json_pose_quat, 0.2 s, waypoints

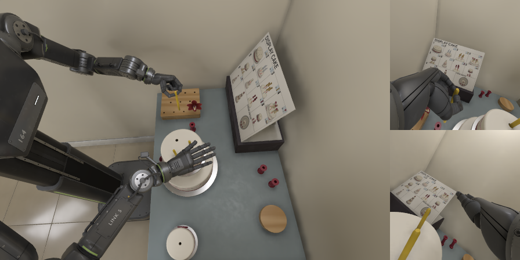R 561 -82 320, 44 37 -82, 83 18 53, 24, tips 46 87 63, 23 120 81, 4 128 86, -15 122 82, -34 103 71. L 513 166 354, 42 -69 -59, -84 -54 3, 0, tips 15 -29 90, 16 -45 92, 6 -38 53, -8 -35 48, -17 -32 45. Base. Camera 596 -308 953, -3 46 -89, 100 -7 -7
{"right": {"position": [0.561, -0.082, 0.320], "rotation": [0.071, 0.569, 0.766, 0.291], "gripper": 0.024, "thumb": [0.046, 0.087, 0.063], "index": [0.023, 0.120, 0.081], "middle": [0.004, 0.128, 0.086], "ring": [-0.015, 0.122, 0.082], "little": [-0.034, 0.103, 0.071]}, "left": {"position": [0.513, 0.166, 0.354], "rotation": [0.226, 0.786, -0.425, 0.389], "gripper": 0.000, "thumb": [0.015, -0.029, 0.090], "index": [0.016, -0.045, 0.092], "middle": [0.006, -0.038, 0.053], "ring": [-0.008, -0.035, 0.048], "little": [-0.017, -0.032, 0.045]}, "base": [0.000, 0.000, 0.000]}

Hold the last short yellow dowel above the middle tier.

{"right": {"rotation": [0.071, 0.569, 0.766, 0.292], "gripper": 0.025, "thumb": [0.046, 0.088, 0.063], "index": [0.023, 0.120, 0.082], "ring": [-0.014, 0.122, 0.081], "little": [-0.033, 0.103, 0.072]}, "left": {"position": [0.504, 0.103, 0.381], "rotation": [0.259, 0.752, -0.479, 0.371], "thumb": [0.016, -0.035, 0.088], "index": [0.017, -0.038, 0.088], "middle": [0.006, -0.038, 0.054]}}
